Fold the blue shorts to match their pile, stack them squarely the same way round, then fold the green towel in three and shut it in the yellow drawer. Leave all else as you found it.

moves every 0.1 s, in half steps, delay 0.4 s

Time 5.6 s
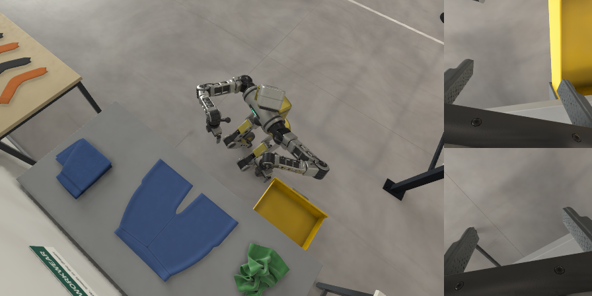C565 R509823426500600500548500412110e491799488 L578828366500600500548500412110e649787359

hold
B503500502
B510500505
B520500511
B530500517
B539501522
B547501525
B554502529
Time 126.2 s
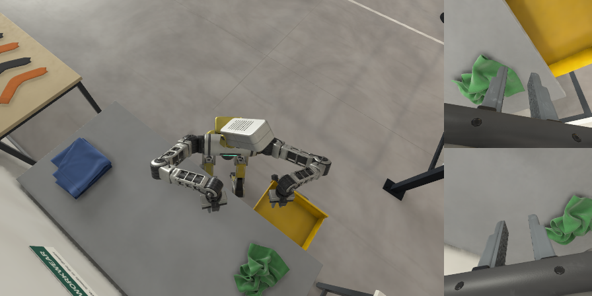C565 R508780303502597476598503520028e448755345 L588795311502597474600500506028e644772357

B505500482
B505500483
B506500483
B506500483
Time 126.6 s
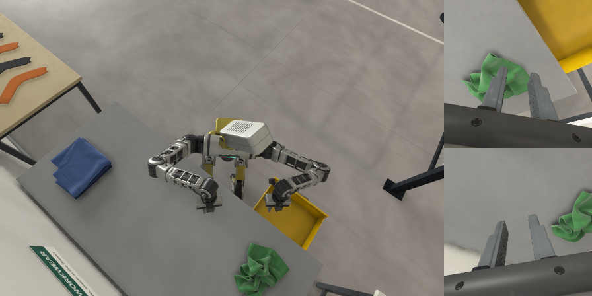C565 R503780302500597476599503514028e444755347 L582795305501597474600500501028e641772348

B505500484
B505500485
B505500486
B504500486
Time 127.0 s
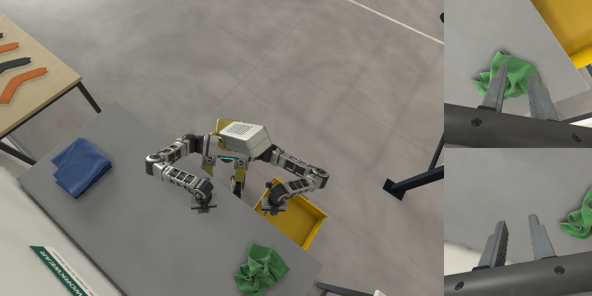C565 R497780301499597476600503509028e441755350 L577795300499597474600500496028e638772340

B504500487
B504500488
B504500490
B503500491
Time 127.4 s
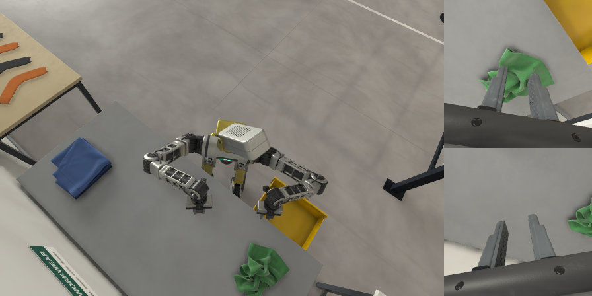C565 R491780301498597476600503504028e438755352 L571795296498597474600500491028e634772333

B502500492
B502500494
B502500496
B501500497
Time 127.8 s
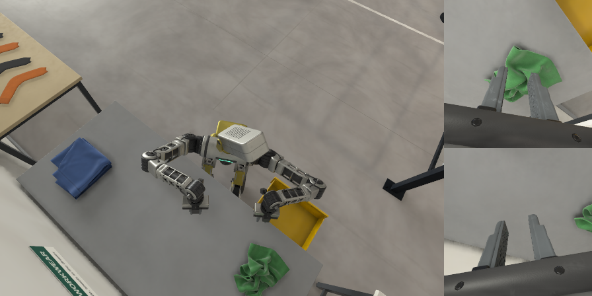C565 R488780300497597476600503502028e437755353 L568795293497597474599500488028e632772328

hold
hold
hold
hold
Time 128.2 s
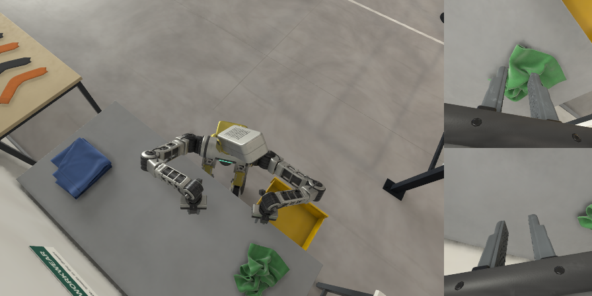C565 R487780300497597476600503500028e436755354 L566795292497597474599500486028e631772326

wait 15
R500504500 L500504500
R500514500e500514500 L500514500e500514500
R500530500e500530500 L500530500e500530500
R500544500e500542500 L500544500e500542500
R500552500e496546500 L500552500e502548500
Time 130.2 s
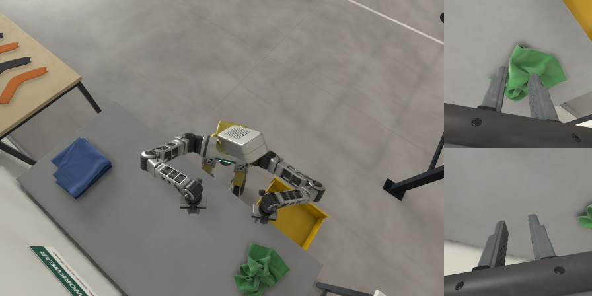C565 R487780300497597476600503500028e436755354 L566795292497597474599500486028e631772326

R500548500e498546500 L500548500e502546500
R500544500e500544500 L500544500e500544500
R500542500e500544500 L500542500e500544500
R500542500e500542500 L500542500e500542500
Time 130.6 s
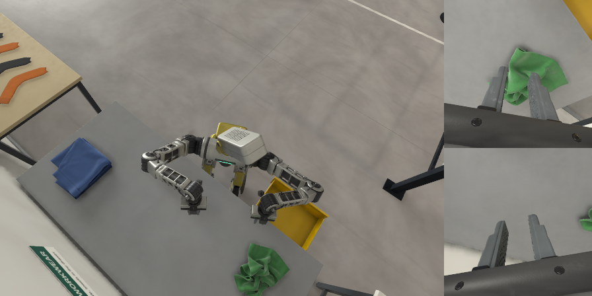C565 R487790301497597476600503500028e435763354 L566804292497597474599500486028e631780326

R500536500e502540500 L500538500e498538500
R500526500e506532501 L500526500e496532500
hold
hold
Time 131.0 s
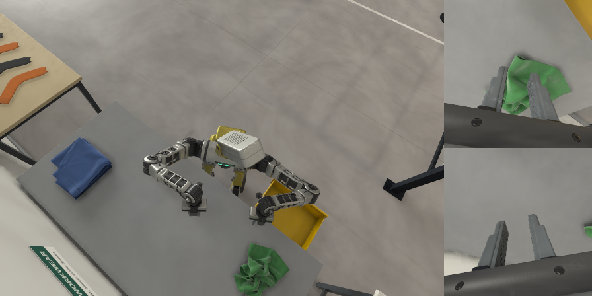C565 R487798301497597476600503500028e435773354 L566813292497597474599500486028e631790326

hold
hold
hold
B500500502
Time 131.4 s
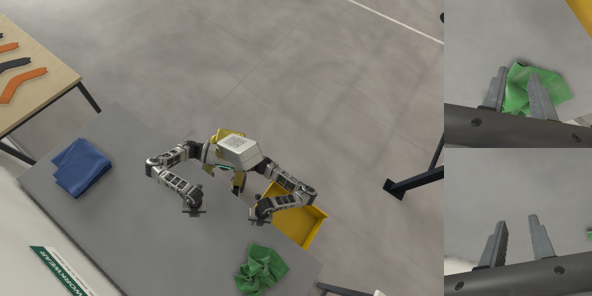C565 R487802301497597476600503500028e436777354 L566817292497597474599500486028e630794326

B500500512
B500500528
R502500500 B500500545
L502500500 B500500557
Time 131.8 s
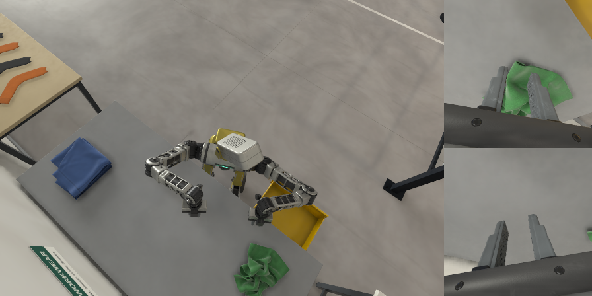C565 R487803300497597476600503501028e436777354 L567817293497597474599500487028e631794326

R502500500 B500500560
L502500500 B500500555
B500500544
B500500528
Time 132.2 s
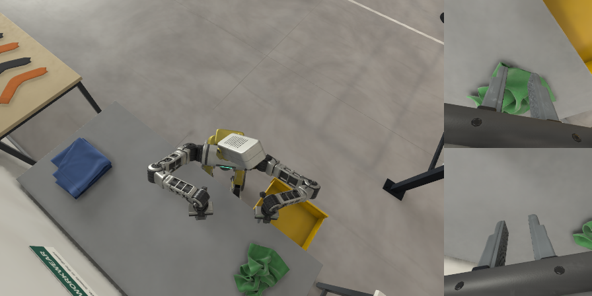C565 R502803295500597476599503515028e442777342 L582817299501597474600500501028e639794339

L498500500
R498500500 L496500500
hold
hold
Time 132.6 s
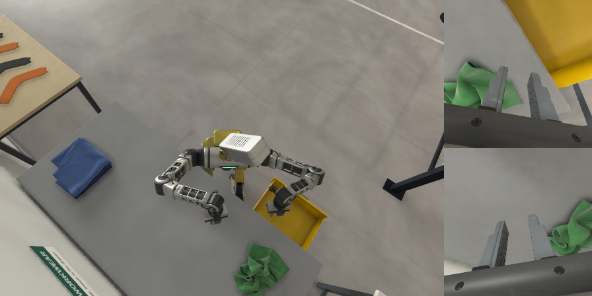C565 R515803292503597476597503526028e451777331 L594817305503597474599500513028e647794355

hold
R504502496500498500508 L499500494500506498508
R511502493500496500500 L499500488502512496500
R517504492498494498500 L500500482503516492500e491490493
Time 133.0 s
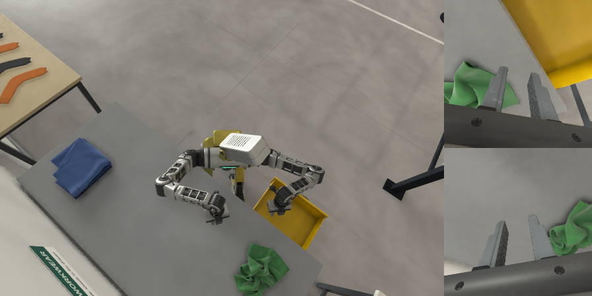C565 R514802292503597476597503526028e451777331 L593817305504597474599500512028e646794354

R521506490498492498500 L501502476503520490500e487482494
R524506487498490498500 L499500474505524491500e485486488
R526506485496488498500 L499502472505528491500
R524508485496488498500 L499502470505528489500
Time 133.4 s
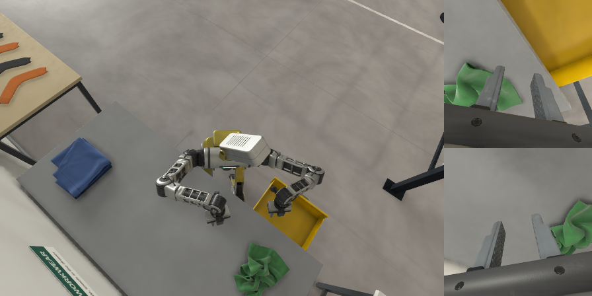C565 R517803291505597476596503529036e452778330 L593817302505597476600495503036e645793353

R526510487498488496500 L499502470505528489500e481488486
R526508487498490496500 L499502470505528489500e483482492
R524508487496490498500 L499502472503528488500e481486488
R524508487496488498500 L501502472503528488500
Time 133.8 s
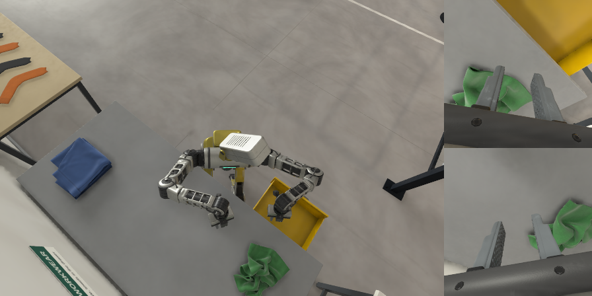C565 R522805288509596475593502537036e456779328 L593818296508597479598488482036e642791349

R524510487498488498500 L501504472505528491500
R525508489498488498500 L501504474505528491500
R523510489496488498500 L501504474503528488500
R523510489496490496500 L501502474503528488500
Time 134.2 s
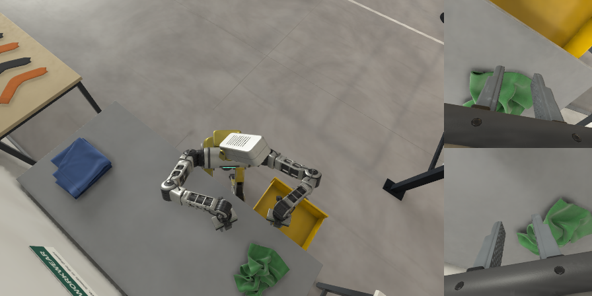C565 R527806285512596474590501544036e458780326 L593818290512597480591481463036e637789346

R524510487498490496500 L501502472505526489500
R523510489498488498500 L501504474505528489500
R521510488498488498500 L501506474505528489500
R521510488496490498500 L501504476503528488500
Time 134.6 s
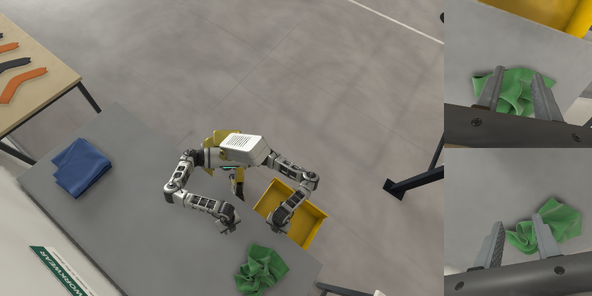C565 R532809283517595473586500552036e461782324 L593819284515597480579476444036e634789343

R521512488496490498500 L503504476503528488500
R521512490498488496500 L503506476505528491500
R521510490498488496500 L503506474505528491500e485496490
R521510488496490498500 L501504476503528488500
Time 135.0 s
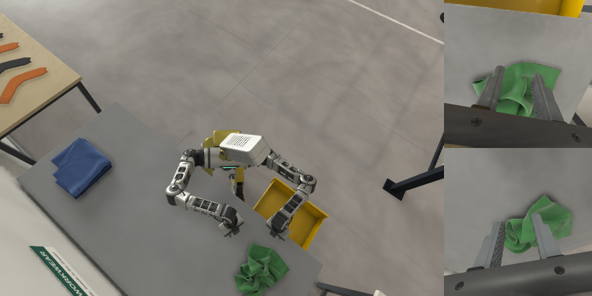C565 R537811280521594473581499559036e464784322 L593820278519596481563473428036e630789339

R521510490496490498500 L503504478503528488500
R519512490498488498500 L503506476505528489500
R519512490498488498500 L503506476505528489500
R519512492498490496500 L503506478505526489500
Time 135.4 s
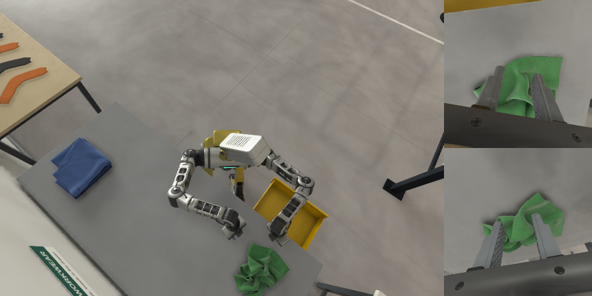C565 R542813278525593474576498566036e466786320 L594821273523595480544471415036e627789337

R521512492498490496500e506506497 L502506480503526488500
R519512490496488498500 L502506480503528490500
R519512492496488498500 L504506478505528491500
R519514492498488498500 L504508478505528489500
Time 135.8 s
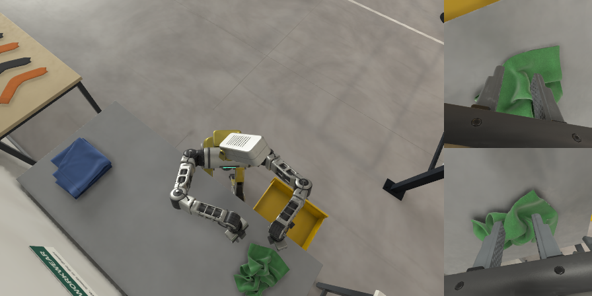C565 R546816276529592475570498572036e469789318 L594822268527594478522472407036e623789334

R517512492498490498500 L504508480505528489500
R517512492496490496500 L504506482505528489500
R517514492496488496500 L504506482503528488500
R517514492498488498500 L504508482503528488500
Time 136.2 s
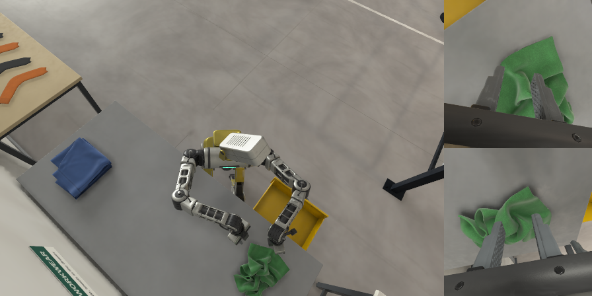C565 R551819274533591476563498578036e471791317 L595823264529592476500475403036e622790332

R519512494498490498500 L506508483505528491500e496498500
R517512494498490498500 L504506482505528491500
R515512494496488498500 L504506484505528489500
R517514494496488498500 L506508485505528489500
